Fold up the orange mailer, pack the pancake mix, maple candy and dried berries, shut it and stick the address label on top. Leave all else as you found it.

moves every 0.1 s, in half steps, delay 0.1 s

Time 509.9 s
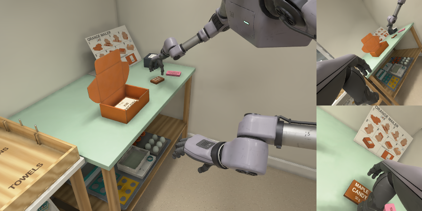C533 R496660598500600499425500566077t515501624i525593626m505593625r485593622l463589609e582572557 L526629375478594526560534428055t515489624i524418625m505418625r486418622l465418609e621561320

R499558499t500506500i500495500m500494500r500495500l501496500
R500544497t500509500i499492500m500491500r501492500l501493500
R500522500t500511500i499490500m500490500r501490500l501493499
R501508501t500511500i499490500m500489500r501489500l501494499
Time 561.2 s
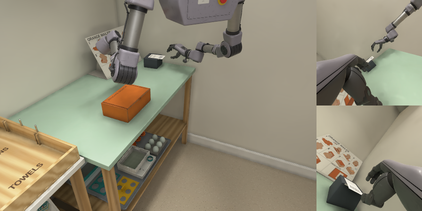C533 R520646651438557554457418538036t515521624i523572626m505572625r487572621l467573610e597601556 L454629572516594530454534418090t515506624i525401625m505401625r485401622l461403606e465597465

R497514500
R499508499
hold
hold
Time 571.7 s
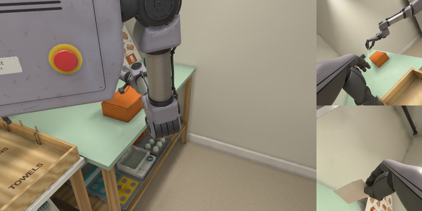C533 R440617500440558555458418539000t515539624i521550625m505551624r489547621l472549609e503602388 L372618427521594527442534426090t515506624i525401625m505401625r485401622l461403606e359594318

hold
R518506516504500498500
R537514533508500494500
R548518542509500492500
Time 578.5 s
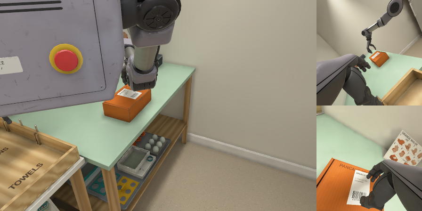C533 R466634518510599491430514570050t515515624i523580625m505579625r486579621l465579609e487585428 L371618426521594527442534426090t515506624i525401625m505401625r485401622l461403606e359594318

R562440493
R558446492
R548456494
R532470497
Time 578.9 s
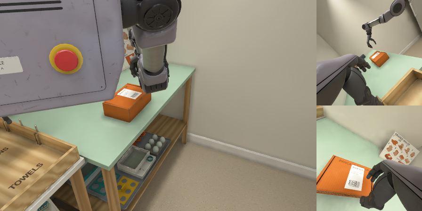C533 R477623517510599491430514570050t515515624i523580625m505579625r486579621l465579609e497586428 L371618426521594527442534426090t515506624i525401625m505401625r485401622l461403606e359593318

R520480499
R510490498
R506496500
hold
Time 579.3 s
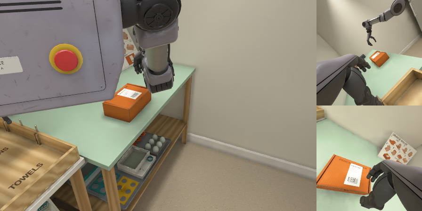C533 R480620517510599490430514570050t515515624i523580625m505579625r486579621l465579609e500585428 L371618426521594527442534426090t515506624i525401625m505401625r485401622l461403606e359594318

hold
hold
hold
hold
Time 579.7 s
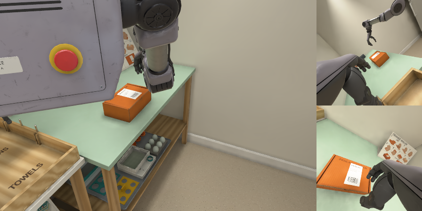C533 R480620517510599490430514570050t515515624i523580625m505579625r486579621l465579609e500585428 L371618426521594527442534426090t515506624i525401625m505401625r485401622l461403606e359594318

hold
hold
hold
hold
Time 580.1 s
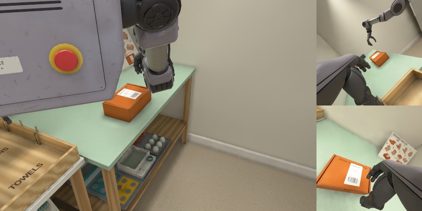C533 R480620517510599490430514570050t515515624i523580625m505579625r486579621l465579609e500585428 L371618426521594527442534426090t515506624i525401625m505401625r485401622l461403606e359594318

done
